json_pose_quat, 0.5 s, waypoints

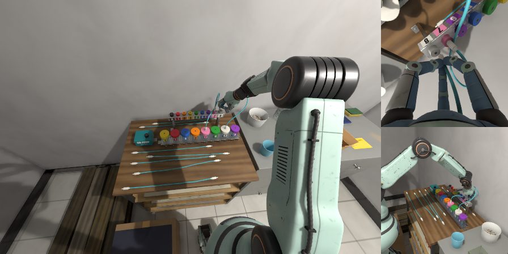R 661 -61 1004, 48 28 -83, 72 41 56, 3, tips 0 -11 143, 9 0 147, -8 0 147. Base. Head -6 50. Camera 45 202 1552, 64 -7 -76, -11 -99 0
{"arm": {"position": [0.661, -0.061, 1.004], "rotation": [0.146, 0.481, 0.827, 0.251], "gripper": 0.003, "thumb": [0.000, -0.011, 0.143], "index": [0.009, 0.000, 0.147], "middle": [-0.008, 0.000, 0.147]}, "base": [0.000, 0.000, 0.000], "head": [-0.105, 0.872]}

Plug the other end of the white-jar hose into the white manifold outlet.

{"arm": {"position": [0.662, -0.060, 1.011], "rotation": [0.144, 0.482, 0.828, 0.250], "gripper": 0.002, "thumb": [0.000, -0.007, 0.142], "index": [-0.009, -0.003, 0.137], "middle": [0.008, -0.007, 0.137]}}
